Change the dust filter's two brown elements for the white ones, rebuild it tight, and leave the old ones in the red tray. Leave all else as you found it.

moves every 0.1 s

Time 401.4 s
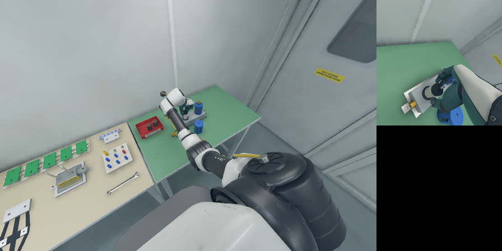C550 R496642402500600499538500593039t515520624i524574625m506574625r490541560l478540554e516612306 E466550

R500497499500444500500r500498503l500500503
R500498498500443501500r500499503l500500502
R500498498500443501500r500500502l501500502
R500498499500444501500
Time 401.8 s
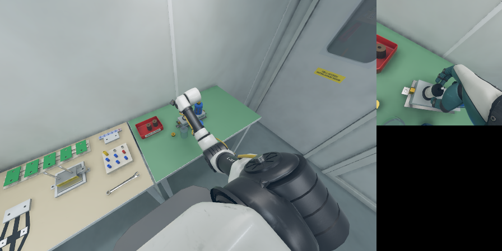C550 R496642401501600500459501591039t515520624i524574625m506574625r490539564l478540558e533614308 E466550

R500497499500445501500r500500502
R500497499499448501500r500501502l500499501
R500497499499450501500t500504500i500496500m500495500
R500497499499455501500
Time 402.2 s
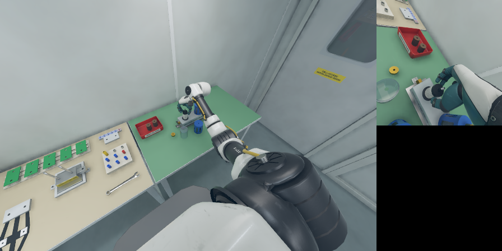C550 R496642401502600500407501538037t515521624i524573625m506572625r490540566l478539560e539605319 E466550

R500497500499459501500t500504500i500496500m500495500
R500497499499466501500t500501500i500496500m500496500
R500497498500481501500t500502500i500499500m500499500
R500497497500500500500t502523493i499490497m500490496r500500498l501501498
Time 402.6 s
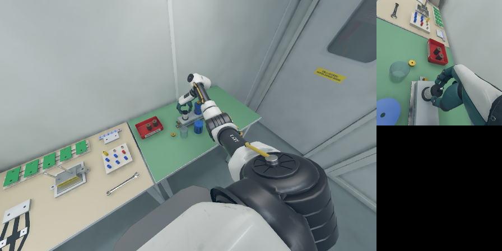C550 R496642401500600500400500492030t515523624i524568625m506568625r490540566l478539560e533592328 E466550

R501498497500519500500t504535487i498485495m500485493r500500497
R500498497500533500500t503525492i498490497m500489495r500500497l501501497
R499497497501540500500t504528491i498488497m500487495r500500497
R499497497500546500500t505530489i498486496m499485494r500500497l500500498
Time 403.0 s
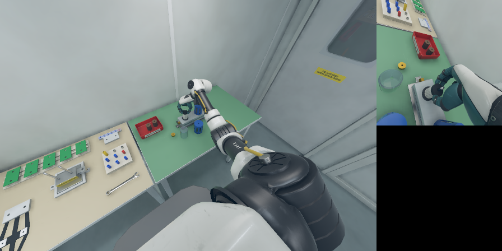C550 R496642401501600500405501531026t514527624i524567625m506567625r490540563l479540557e539603320 E466550

R498498497500551500500t506532487i498484495m499484493r500500497l500500498
R498498498501553500500r500500497l500500498
R498497498501555500500t505528489i498485496m500485494r500500497l500501498
R498497498501556500500t505525491i498486496m500486495l500501498
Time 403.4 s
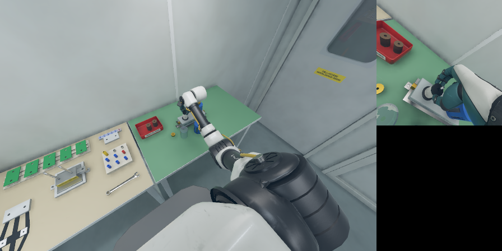C550 R496642401500600500451500587025t514528624i524568625m505567625r490540559l479540554e536613309 E466550

R498498499501557500500t505522492i498487496m500488495r500501497l500501498
R498498499500558500500t504519494i498489497m501489496l500501498
R498498499500558499500t503517495i499490497m501491496
R498498499500557499500t503516495m500491497r500501499
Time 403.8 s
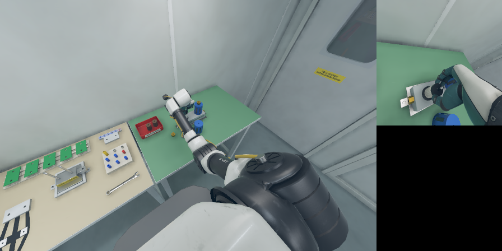C550 R496642402499600499530501596026t515527624i524568625m506567625r490541557l478542551e519613306 E466550

R498497499501557499500i499491498
R498497499501551499500t503522493i498489497m500489496r499502499
R499497499500546499500t504530489i497485496m500485494
R499497499500537500500t503522493i498489497m500489496r500501500
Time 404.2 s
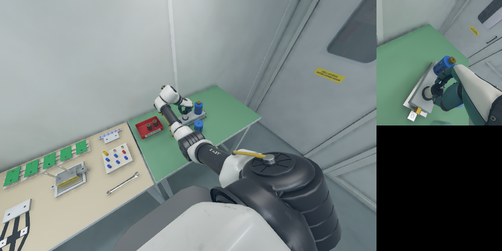C550 R496642402500600500586500551025t514527623i524568625m506567625r490543556l478542551e505600314 E466550

R499497498500521500500t501505499i500498499m500497499r501499500
R499497498500501500500t501498500i501502500m500502500
R499497498500480500500t501496500i501504500m500504500r500499500
R499497498501465500500t500496500i500504500
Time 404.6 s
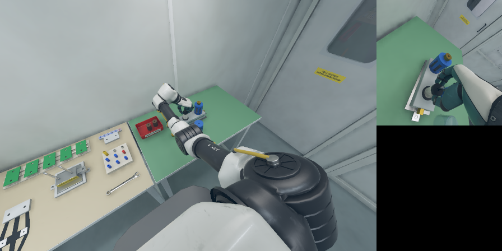C550 R496642402500600499589500546030t515525624i524571625m506570625r491542556l478542551e504599315 E466550

R500498498501456500500i500502500m500502500
R500499498500449500500i499500500
R500498499500445500500t500499500i500499500m500501500r500500501
R500498499500443500500t500499500i500500501r500500503l500500503
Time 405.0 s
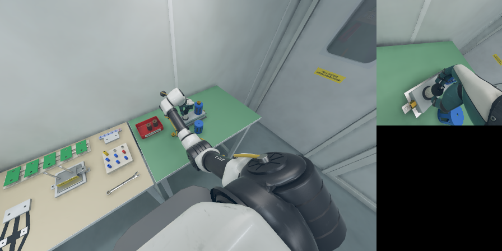C550 R496642402500600499538501593035t515522624i524572625m506572625r490542556l478542551e517612306 E466550

R501498499501444500500t500498500i500501500r500499504
R501498498501443500500r500499502l501498505
R500498498500443500500t500499501m501501500r500498504l500499503
R500498499499445501500
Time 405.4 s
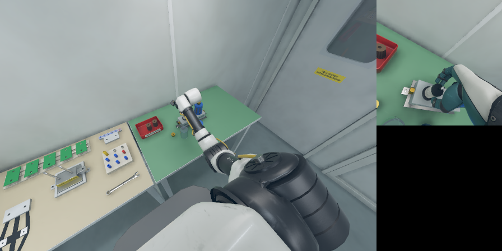C550 R496642401501600500459500591038t515520624i524573625m506573625r491540560l478540556e534614308 E466550

R500498499499446501500l500500502
R500497499499447501500r500500502
R500497499499450501500t500506500i500496500m500495500r500501503l501499503
R501497500500455501500
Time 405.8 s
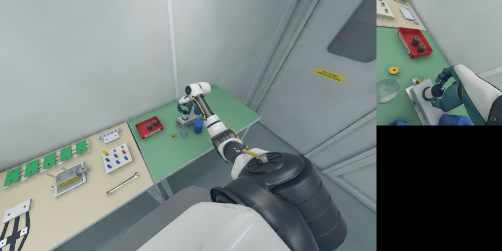C550 R496642401501600500407501538036t515522625i524572625m507573625r491540564l478540558e539604319 E466550

R501498499500459501500t500505500
R500497498499466500500t500499499i500497500m500496500
R499497498499480500500t500503499i499500500m500499500
R500497498500493500500t502525493i499491498m499490497r500500499l500500498
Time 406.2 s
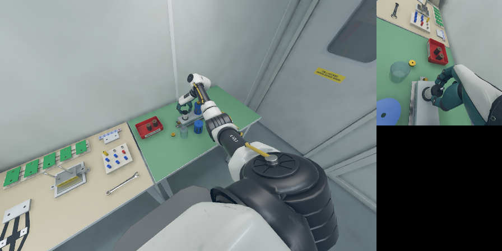C550 R496642401500600500400500492030t515523624i524568625m507568625r491540566l479539560e532592328 E466550

Rt504540484i498484495m499483493r500500497
Rt504541481i498482494m499481491l501500497
R499497498500501500500r500500497
R498497498500511500500t503536483r499500497l501500498
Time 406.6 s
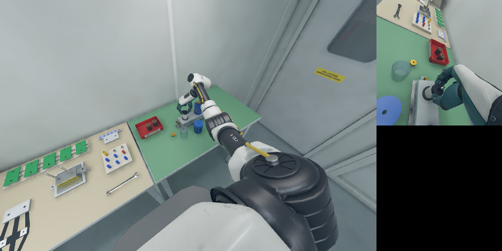C550 R496642401500600500400500491024t516528624i524567625m506568625r491540563l479539557e532592328 E466550

R498497498500525500500t502533486i498486495m500484493l500500498
R498497498501535500500t501526490i498489497m500488495r500500497l500500498
R498498498501540500500t500519494i499494498m500492497l500500498
R498498498501546500500t501516496i499495499m500493498r500501497l500501498
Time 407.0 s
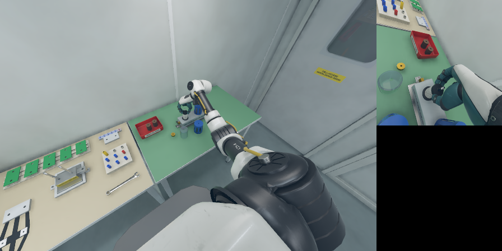C550 R496642401501600500406501535025t515527624i523567625m506568625r490540559l479540554e540604319 E466550

R498498499500550500500t501512497i499496499m500494498l500501498
R498498499500553501500m500493497l500501498
R499498499501555500500t502515496i499495499m500492497r500501499l500501498
R499498499501557500500t503521493i499492498m499489496
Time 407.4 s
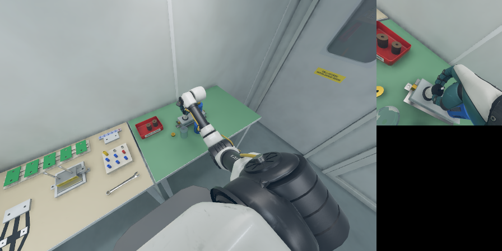C550 R496642401500600499454500589026t515527624i523567625m507569625r490541557l478541552e535614308 E466550

R499498499501557499500t504529489i499488496m499485494r500501499
R499498499500558499500t504532487i498486495m499483493r499501499
R499498499500558499500t504533486i498484495m500481492r499501499
R500497499500558499500t504533486r500501499
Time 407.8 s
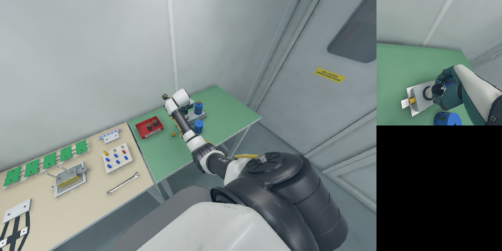C550 R496642402499600499534501594024t515528624i523567624m506568625r490542556l478541551e518613306 E466550

R500497499500556499500t504532487m499482493
R500497499500549499500t503530489i498486496m499484494
R500497498500544499500t503526491i498489497m499486495
R500497498500534499500t501515496i499494499m500493498
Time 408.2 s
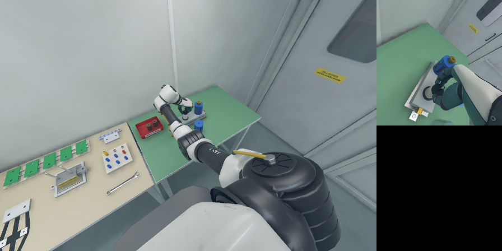C550 R496642402499600500588501548025t515528624i524567625m506569625r490543556l478541551e505600315 E466550

Rt500501500i500499500m500499500
R501497497500497499500t501498500i500502500m500501500
R501498496500477500500t502497500i500504500m500503500
R500498497500464500500t501493500i500506500m500505500r500499502l500499501
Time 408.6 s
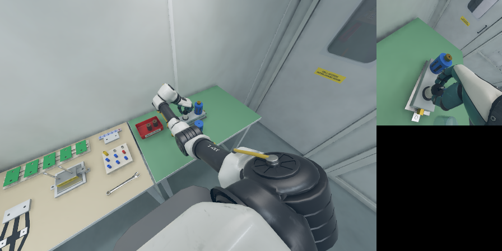C550 R496642401500600500588500548030t515525624i524570625m506571625r490543556l478541551e505600314 E466550

R500498498500456500500t500493500i500507500m500505500r500499504l500499503
R500498499500449500500t500495500i500503500m500501500r500497504
R500499499500443500500t500499500i500499500r500499505l501499505
R500498499500441500500i500498500
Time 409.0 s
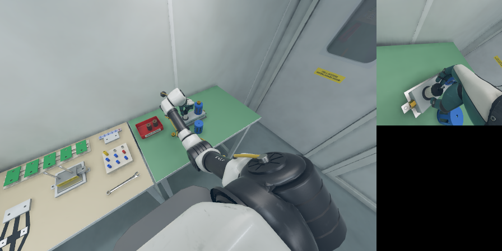C550 R496642402500600499535501594040t515519624i524575625m506574625r490540560l478540554e517613306 E466550

R500498499501442500500r500500503l500500503
R500498499501442501500r500500502l500500502
R500498498500443501500r500500502
R500497498499445501500r500500502l500500501
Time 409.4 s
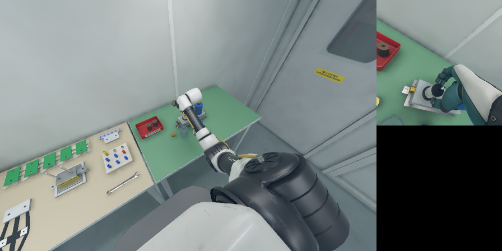C550 R496642401501600500454500589039t515519624i524573625m506574625r490540564l478540558e535614308 E466550

R500497499499447501500r500500502l500500501
R500497500500449501500
R500497499500450501500t500503500i500497500m500496500l501499501
R500497499499458501500t500505500i500496500m500495500
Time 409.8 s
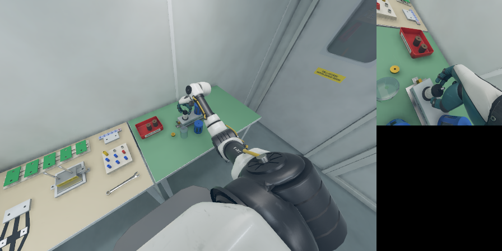C550 R496642401501600501406501535038t515520624i524573625m506573625r490540566l478539559e539604319 E466550

R500497499499465501500m500495500
R500497499499470500500t500504500i500496500m500495500
R500497498500472500500t499499500i500496500m500496500
R500497498500479500500m500500499
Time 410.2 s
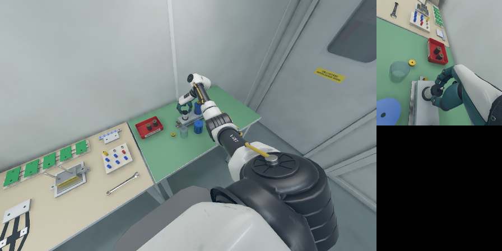C550 R496642402500600500401500489029t516523624i524568625m506567626r490540566l479539559e531591329 E466550

R500498497500490500500t500511498i499496499m500494498
Rt503532490i498486496m500485494r500500498l500501498
Rt505545479i497479492m499478490r500500497
R501497497500500500500t505539483i498481493m499481491l501500497
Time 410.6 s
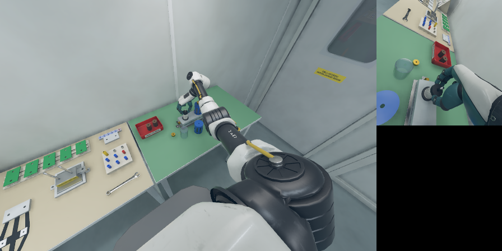C550 R496642402500600500402500481025t515526624i524567625m506566625r490540564l479540558e529587331 E466550

R500497497500501500500t506543479i497478492m499478489r500500497l501500498
R500497497500507500500t506544477i497476491m500476488r500500497l501500498
R499497497500516500500t505540481i497478492m501479490l500500498
R499498497500526500500t505534485i497483494m502483492r500500497l500500498
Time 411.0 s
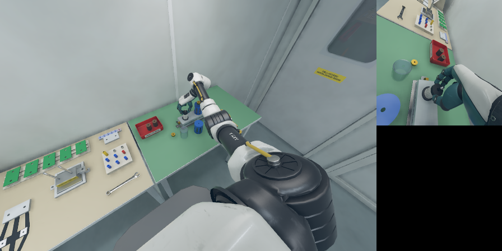C550 R497642401500600500400500491024t513527624i526566625m505565625r491540561l479540555e532592328 E466550

R499497497500534500500t506529489i496486496m501486494l500500498
R500497496500537500500t507523492i496490497m499489495r499500497l500501498
R499497497501538500500t510519495i497493498m499490497l500501498
R499497498501539500500t511516496i498494498m499490497r500501498
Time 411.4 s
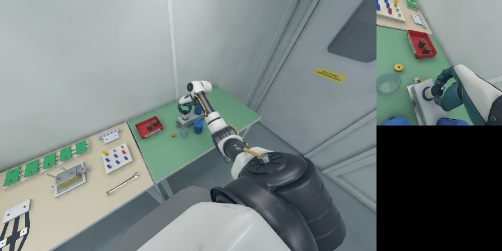C550 R496642401500600500408500540025t509527623i524566625m507567625r490540558l479540553e540605318 E466550

R499497498500536500500t512516496i499493498m499488496l500501499
R499497498500528500500t514518495i499492497l500501499
R499497497501519500500t515521494i498489497m499486495r499501499
R499497497501515500500t516527490i497487496m499483493
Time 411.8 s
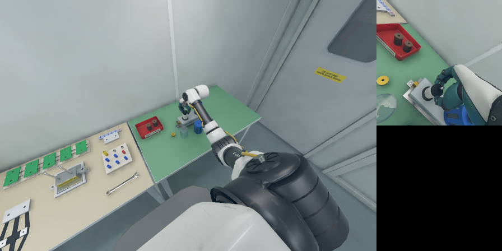C550 R496642401500600500430500571024t508527623i524566625m507567625r490541557l478542551e540611311 E466550

R500498498500496500500t517529489i497486496m499482492r499502499
Rt518529489
Ri497485495m498482492
Rt516529489
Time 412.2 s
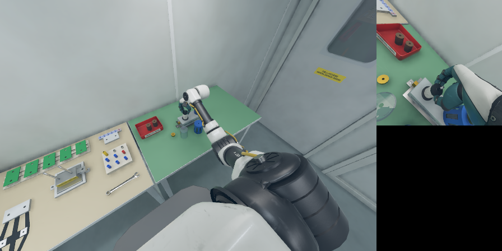C550 R496642401500600500427500568024t510528623i524567625m506567625r490543556l478542551e540610312 E466550

hold
R498497498500500500500t510517495i498491497m500490496
R497496497499498500500t501502500i500499500m501499500
R497495497499498500500t500498500i500502500m501502500
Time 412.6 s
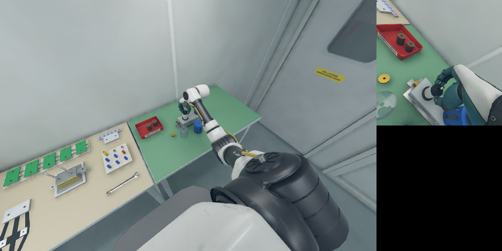C550 R496642401500600499425501566026t508526624i524567625m506567625r490543556l478542551e540610313 E466550

Rt501497500i500504500m501504500
Rt503493500i500508500m500507500r500499502l500499501
Rt505493500i500506500m500507499r500499504l501498503
R499498499t506495501m500503500l501498506
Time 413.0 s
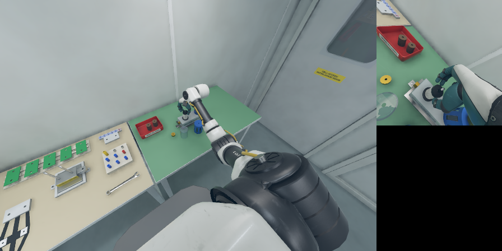C550 R496641401500600499425501566041t512519624i524574625m506575625r490542559l478540553e540610313 E466550

Rt504499500r500499506l500500504
Rt502501500l500500502
R500493499t500490500i500511500m500511500r500499505l500500502
R500482498r500500502
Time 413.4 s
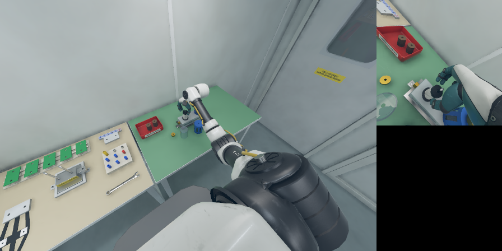C550 R496640401500600499425501566051t515514624i524580625m507580625r490540565l478540557e540609313 E466550

R500473497501502500500r500500502
R500469495500503500500l501500501
R499475488500504500500l501500501
R498486477500504500500
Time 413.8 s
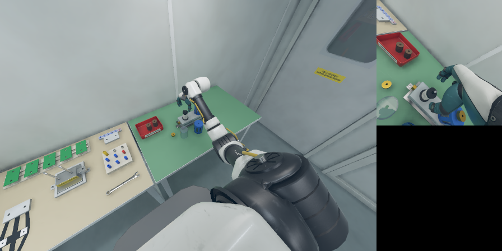C550 R496630398500600500428500570063t514508624i524585625m507586625r490541566l479540559e541609314 E466550

R498500465500505500500l500500501
R498512456500506500500
R497521453500506500500
R497525456499506500500
